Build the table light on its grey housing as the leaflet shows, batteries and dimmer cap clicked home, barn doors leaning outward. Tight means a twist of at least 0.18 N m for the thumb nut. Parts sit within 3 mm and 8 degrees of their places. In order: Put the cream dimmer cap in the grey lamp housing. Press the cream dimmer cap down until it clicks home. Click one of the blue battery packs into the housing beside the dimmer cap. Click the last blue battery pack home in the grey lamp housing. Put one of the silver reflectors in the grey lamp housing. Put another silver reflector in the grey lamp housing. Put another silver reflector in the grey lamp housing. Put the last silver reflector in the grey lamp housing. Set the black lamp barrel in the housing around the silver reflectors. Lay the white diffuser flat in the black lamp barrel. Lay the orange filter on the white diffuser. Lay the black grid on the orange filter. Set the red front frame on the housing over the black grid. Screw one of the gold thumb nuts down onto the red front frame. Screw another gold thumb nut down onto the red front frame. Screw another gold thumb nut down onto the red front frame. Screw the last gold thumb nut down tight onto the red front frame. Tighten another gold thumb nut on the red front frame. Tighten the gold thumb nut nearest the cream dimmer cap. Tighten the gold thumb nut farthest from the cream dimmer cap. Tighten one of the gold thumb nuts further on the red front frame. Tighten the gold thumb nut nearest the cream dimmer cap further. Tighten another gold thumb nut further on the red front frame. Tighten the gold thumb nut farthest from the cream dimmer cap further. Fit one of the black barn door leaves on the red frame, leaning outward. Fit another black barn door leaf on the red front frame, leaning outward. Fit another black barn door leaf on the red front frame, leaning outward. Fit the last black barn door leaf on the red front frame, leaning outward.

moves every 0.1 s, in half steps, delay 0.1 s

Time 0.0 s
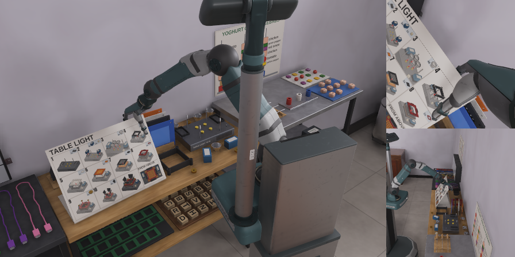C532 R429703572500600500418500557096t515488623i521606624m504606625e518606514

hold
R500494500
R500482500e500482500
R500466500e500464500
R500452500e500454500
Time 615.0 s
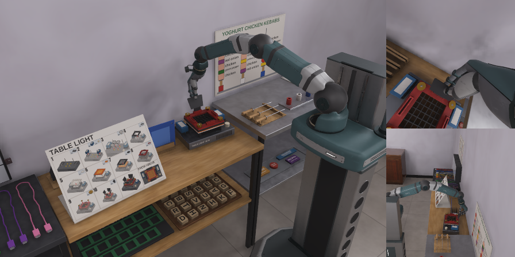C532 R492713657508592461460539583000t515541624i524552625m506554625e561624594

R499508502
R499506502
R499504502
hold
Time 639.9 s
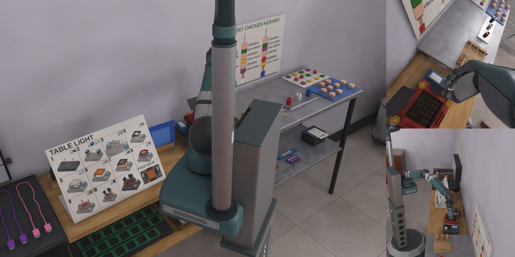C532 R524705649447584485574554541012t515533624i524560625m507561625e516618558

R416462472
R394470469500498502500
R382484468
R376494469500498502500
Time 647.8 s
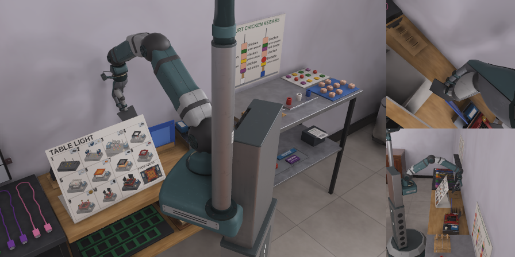C532 R418692596541580455446560559000t515540623i524552625m507553624e464602537

R590490554494420499500
R594490549494420501500
R597490546494420501500
R599494542491422502500
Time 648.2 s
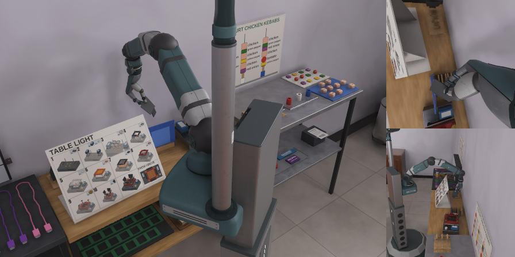C532 R438690608560578482424562518000t515540623i524552625m507553624e470604542

R602506539491434502500
R606522538493446503500
R609536534495460503500
R606548531495470503500
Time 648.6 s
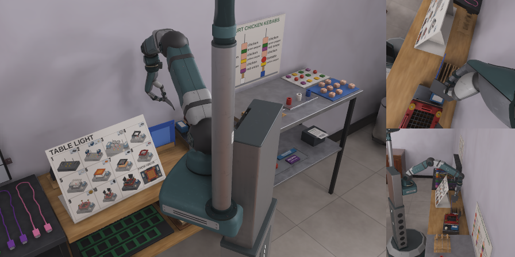C532 R460692618561579508424561477000t515540623i524552625m507553624e479604546

R586558527497478503500
R565564520498484502500
R536552512498490502500
R513534505
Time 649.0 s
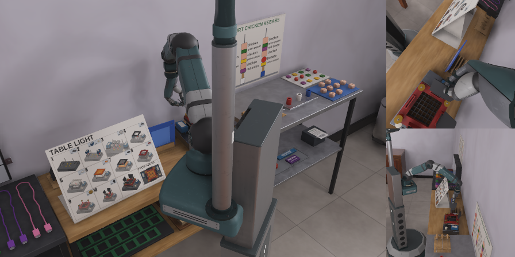C532 R479704624557581516428558462000t515540623i524552625m507553624e487608552

R502518500
R500508500502500500500
hold
hold
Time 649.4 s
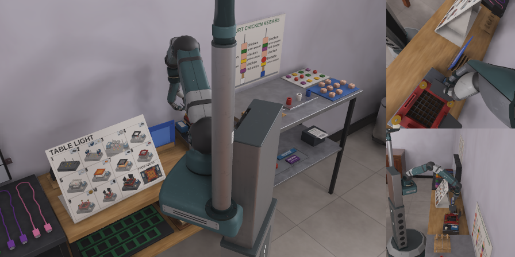C532 R481709625557581517429558461000t515540623i524552625m507553624e487610553

hold
R495508497500504500500
R492514498502508498500
R492512498
R496506499500504500500
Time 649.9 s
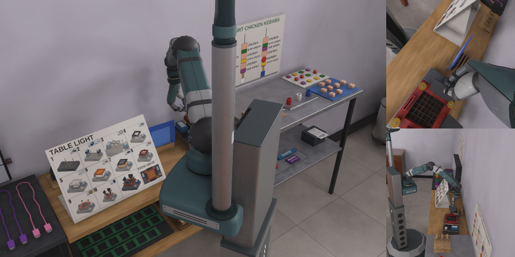C532 R480710625557581516428559463000t515540623i524552625m507553624e487611553

R500502500500502500500
hold
hold
hold
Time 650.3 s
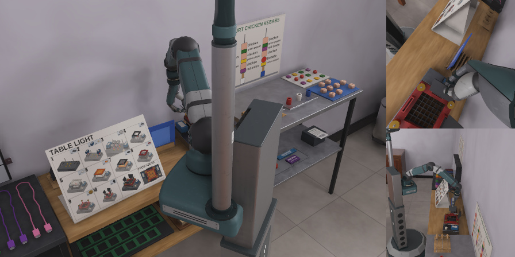C532 R479711625557580515427559465000t515540623i524552625m507553624e487611554

R500502500
R500504500
R502506500
R502508500
R502510500
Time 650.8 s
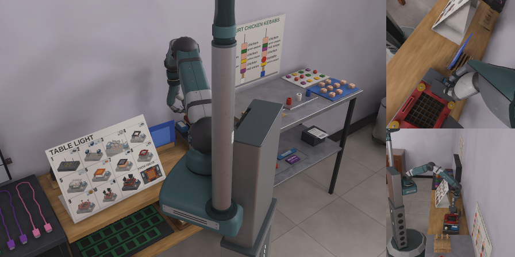C532 R480712625557580515427559465000t515540623i524552625m507553624e487612554

R502510500
R502508500
hold
hold
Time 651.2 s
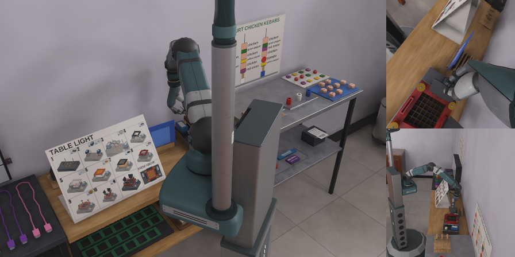C532 R480714625557580515427559465000t515540623i524552625m507553624e487613555

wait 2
R503504503
R507504504500502500500
R511504506
R515504507500502500500
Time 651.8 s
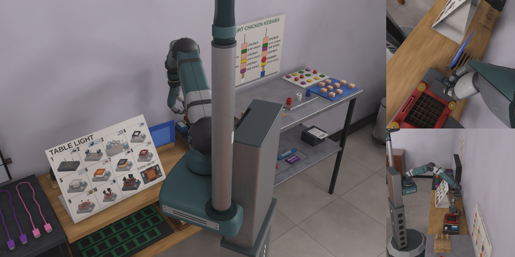C532 R481713625558580515427559465000t515540623i524552625m507553624e487613555

R515504507500502500500
R511506506
R505504503500502500500
hold
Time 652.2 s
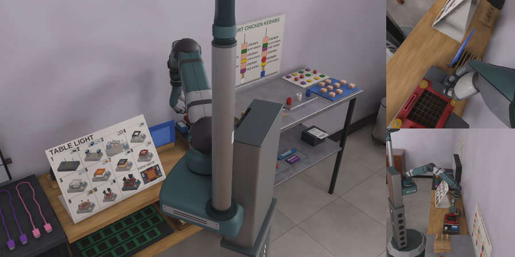C532 R483714626558580514426559466000t515540623i524552625m507553624e488614555

hold
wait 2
Rt501506498i499497499m499497499
Rt500501500i500499500m500499500
Rt500498500i500502500m500502500
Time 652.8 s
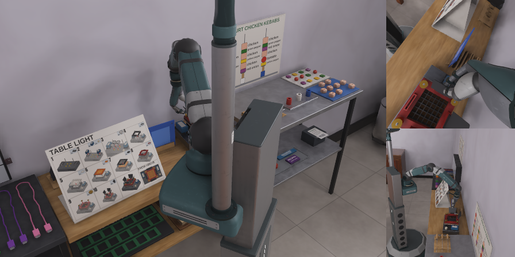C532 R483714626558580514426559466000t515539623i524552625m507553624e488614555

Rt500496500i500504500m501504500
Ri500504500m500504500
Ri500504500m500503500
Ri500505500m500503500
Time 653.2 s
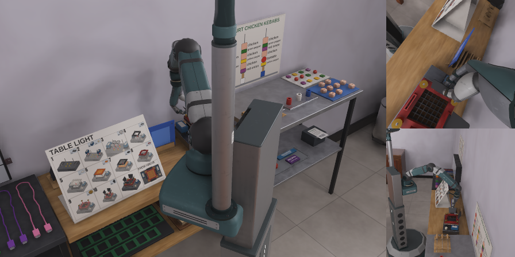C532 R483714626558580514426559467005t515536624i524555625m507557625e488614555

Rm500502500
R496494499t500499501
R493482496500498500500m499501501
R489472495
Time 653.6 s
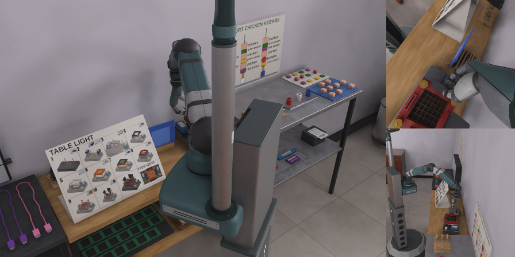C532 R483714626558580514426559467010t515534624i524560625m507559625e488613555

R489466495500498500500
R491470496500498500500
R497484497
R500494500
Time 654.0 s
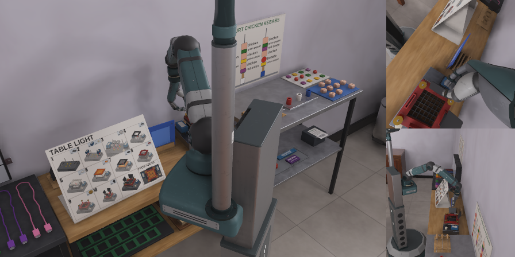C532 R480707626558580515427559465011t515534625i524560625m506560626e487610553

hold
hold
hold
R482500496500510498500t501499500i500501500m500501500
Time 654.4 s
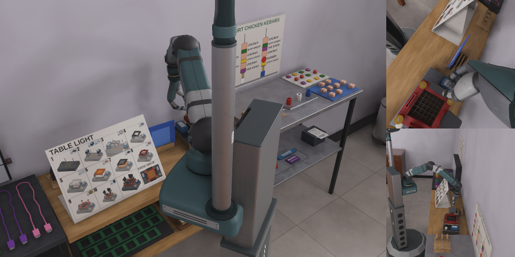C532 R480707626558580515427559465011t515534625i524560625m506560626e487610553

R461500490502522498500
R430500481505542497500
R404500473507562495500t500499500
R387500463507574495500
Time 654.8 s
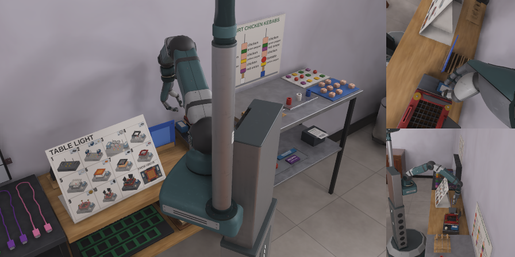C532 R470707622561579503422561484013t515533625i524561625m506561626e484610552

R384500458507578497500
R387500453509580498500
R392500452508582500500
R395500448508584502500
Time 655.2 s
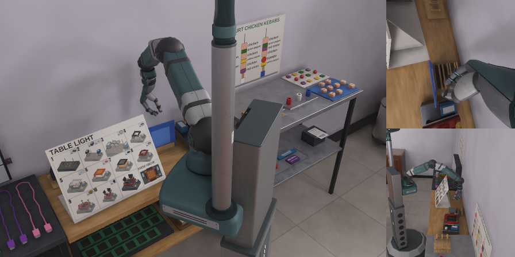C532 R443707611554579470430562536014t515532625i524561625m506561626e472609547

R397500445506584501500
R401500439505582503500
R404498434505582505500
R405498428505582507500
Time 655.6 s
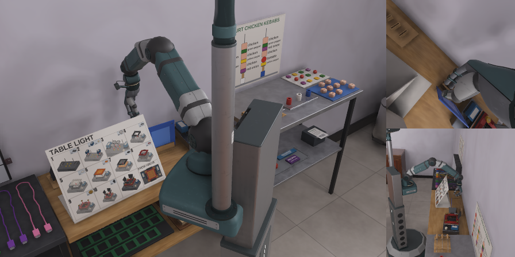C532 R423707599531581450457559569014t515532625i524561625m506561626e466607542

R408498423503582507500
R412500415502582509500
R414502414502582509500
R411508421500576510500
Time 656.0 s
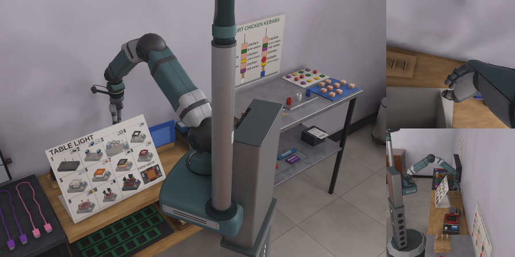C532 R400707580489583445506556583014t515532625i524561625m506561626e459600530

R404516434498568510500
R394526452498560510500
R385534463496556507500
R382538466496550507500
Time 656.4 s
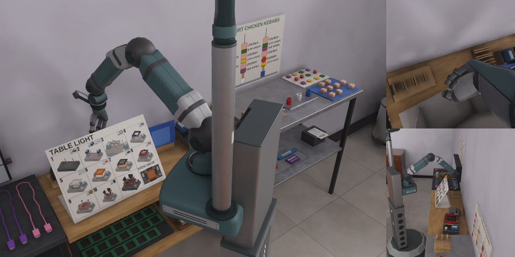C532 R381711570464580453534558574014t515532625i524561625m506561626e452602525

R383540462496548509500
R386540459496546509500
R393542456496544509500
R412550462496536507500
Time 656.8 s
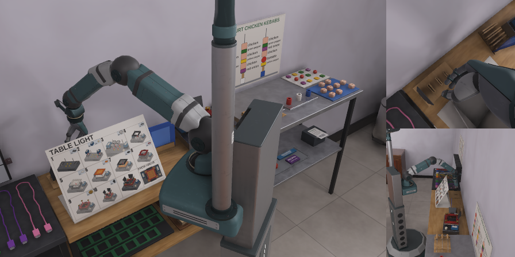C532 R356719562445577466554563556014t515532625i524561625m506561626e439615522

R437556470497526505500
R467550485499514504500
R487536493
R496518499500502502500
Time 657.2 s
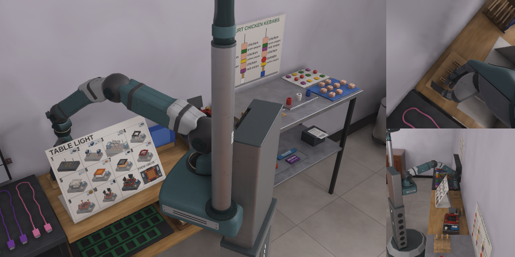C532 R344730557438574474560566546014t515532625i524561625m506561626e431629519

R500508500
hold
hold
R500498500500500500500
R500500500
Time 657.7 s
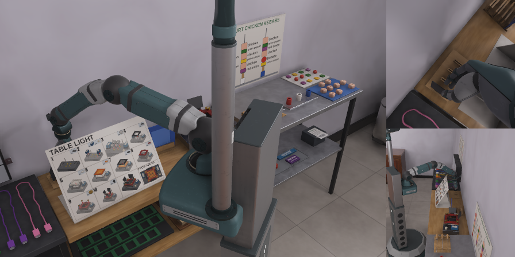C532 R344731557438574474560566545014t515532625i524561625m506561626e430631519

hold
hold
R495512497
R489524494500498500500
R485532493502496500500
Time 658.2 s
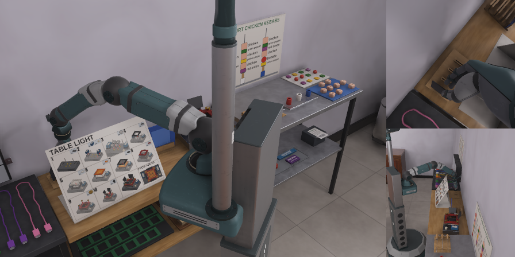C532 R343733556438574474560566545014t515532625i524561625m506561626e430632519

R488530491
R493518494
R497506497500500500500
hold
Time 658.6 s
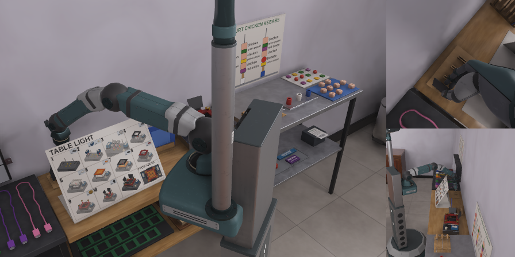C532 R341738555438574473559566547014t515532625i524561625m506561626e428638519

hold
Rt500506500i500495500m500494500
hold
Rt500506500i500495500m500494500
Rt500506500i500495500m500494500
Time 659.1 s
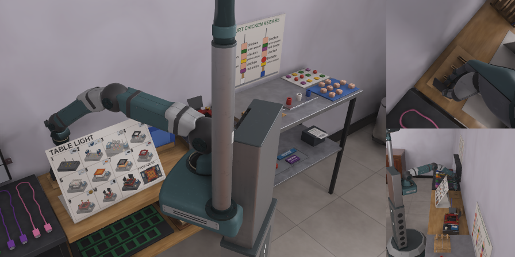C532 R341738555438574473559566547004t515537625i524557625m506556626e428638518

Rt500505500i500495500m500495500
Rt500503499i500498500m500498499
R500498500t501509496i499498498m500497497
R500496500t501515494i499496497m499494496
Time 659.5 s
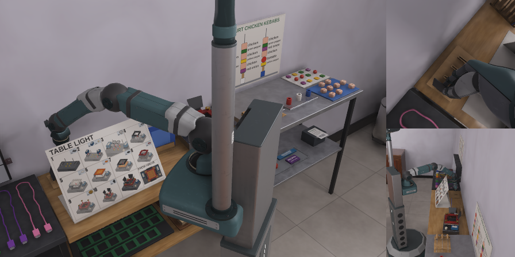C532 R341738555438574473559566547000t515539626i524554626m506554627e428638519

R500488500t502517493i498494497m499492496
R502472500
R505454503i498493498m500492496
R512432509500502500500t501514495
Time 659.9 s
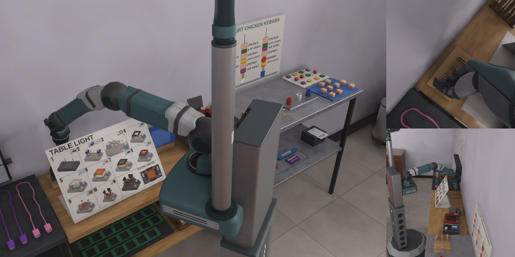C532 R341735555438574473559566547000t515541624i523554625m506554625e428636518

R523414515i499492497
R536404522500496498500
R551402528502488498500
R565406531503476495500
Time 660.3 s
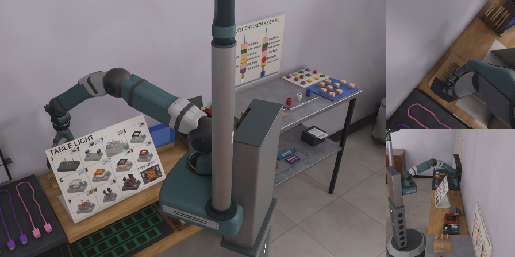C532 R345718558438574474559566547000t515541624i524554625m507553625e433622518

R577410533504468493500
R585414535504460493500
R587416533504458493500
R588414529504456491500
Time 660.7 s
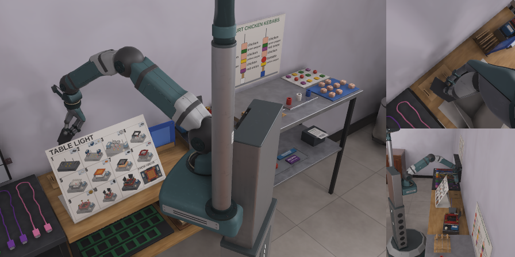C532 R361699564448577464550562561000t515541624i524554625m507553625e445605520

R589414525502456490500
R589412522502454492500
R588414519502454492500
R583424524500450492500
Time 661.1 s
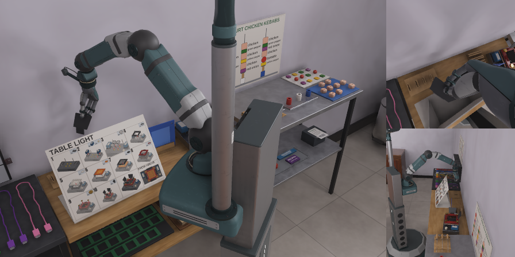C532 R381681569466581452531558575000t515541624i524554625m507553625e458592519

R579438534500444490500
R571462548500436490500
R566480562500428492500
R563494567498424491500
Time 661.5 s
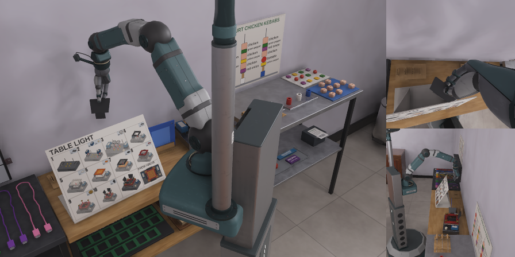C532 R398668576492582444502556583000t515541624i524554625m507553625e466588520

R563500567498420491500
R566502563495420493500
R569502560495420495500
R572502555495420497500
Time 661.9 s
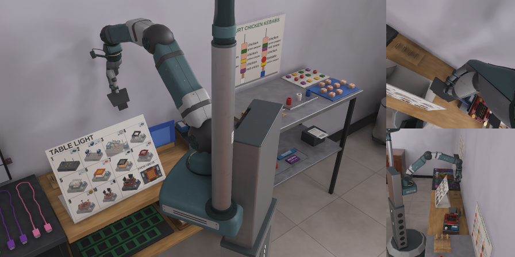C532 R415668592532580450456559568000t515541624i524554625m507553625e467595531

R575500551495420497500
R576500547494420499500
R578500544492420498500
R581500542492420500500
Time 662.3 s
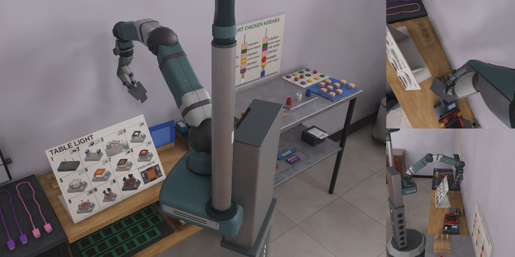C532 R430668602554578470430562536000t515541624i524554625m507553625e470597536

R583500543491420502500
R586500545491420502500
R585500549491420504500
R589500552489420506500
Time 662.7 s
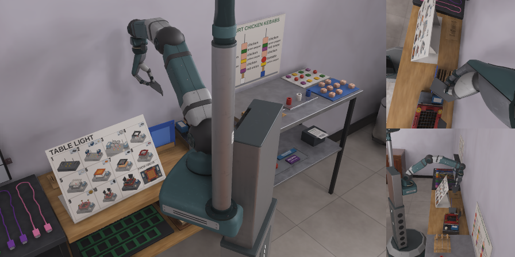C532 R448668612563578500422562489000t515541624i524554625m507553625e476598540

R590498554490422506500
R591498553490426508500
R588498548490430508500
R566500535492448507500
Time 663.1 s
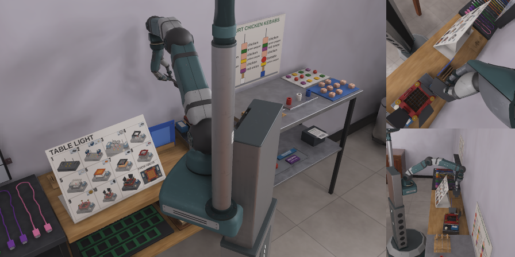C532 R467668625551582527439556444000t515541624i524554625m507553625e483601545

R542500522495466505500
R517500508
hold
R496498499502500500500
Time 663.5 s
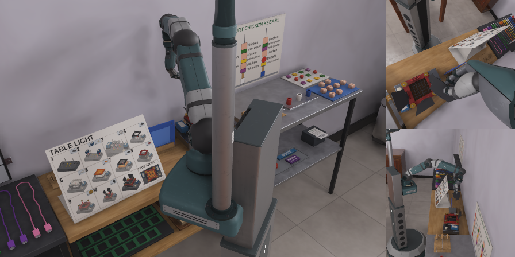C532 R477668631539585535454551427000t515541624i524554625m507553625e488603549

R498498500
Rt502514495m499491495
hold
B499500505
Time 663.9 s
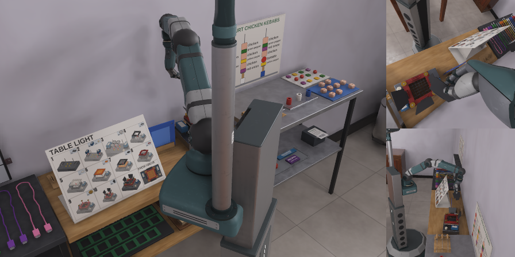C532 R477668631539585536454552428000t516541624i524554625m507553625e488603548

B498500513
B497500523
R499500498 B496500532
R496500499 B495500541
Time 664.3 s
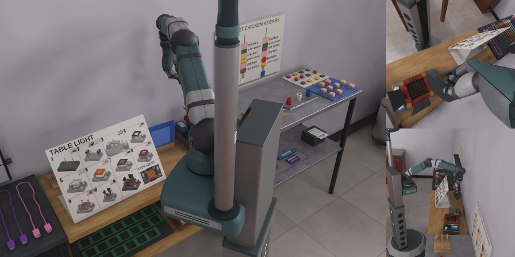C532 R473668629538585537457552426000t516541624i524554625m507553625e486603547

B494500549
B492500557
R498500499500498500500 B491499564
B490499570
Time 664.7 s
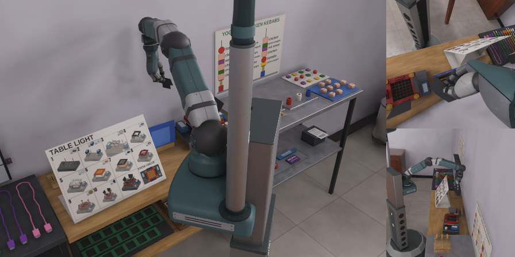C532 R454668620532585542467552421000t516541624i524554625m507553625e478603541

B490499575
B490499578
B489499581
B489499583
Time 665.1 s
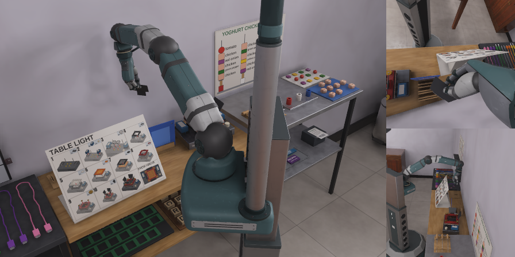C532 R428668602522585548486552416000t516541624i524554625m507553625e469603530

R501498498 B489499584
B489499584
B488499582
B489499580
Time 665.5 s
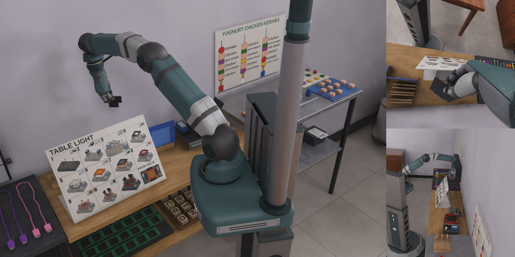C532 R402668571508585552509552415000t516541624i524554625m507553625e461603511

B490499577
B490499573
B491499567
B492499560
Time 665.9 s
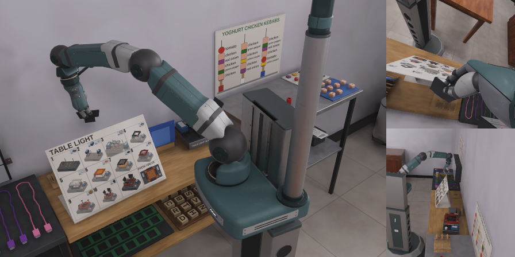C532 R388668541496585553528552419000t516541624i524554625m507553625e458603497

R501500502 B493499552
B494499545
R501500502 B495500536
R501500502 B496500528
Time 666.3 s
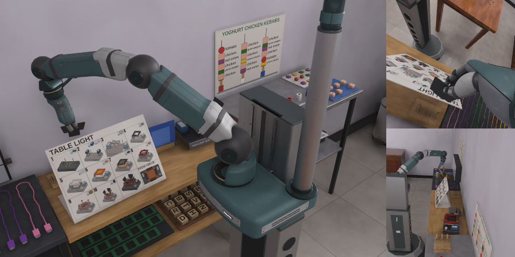C532 R382668521488585552540552424000t516541624i524554625m507553625e459603488

B498500519
R501500502 B499500510
R501500502500502500500 B498500503
B493500500
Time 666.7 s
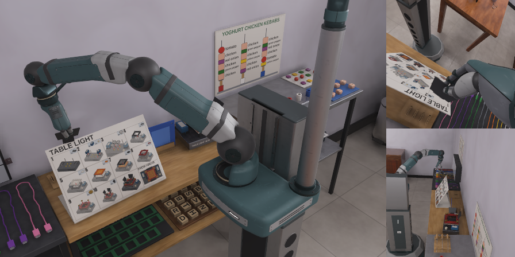C532 R381668514486585551543552426000t516541624i524554625m507553625e459603485

B485500499
B478500498
R503498503 B471500497
B465500497
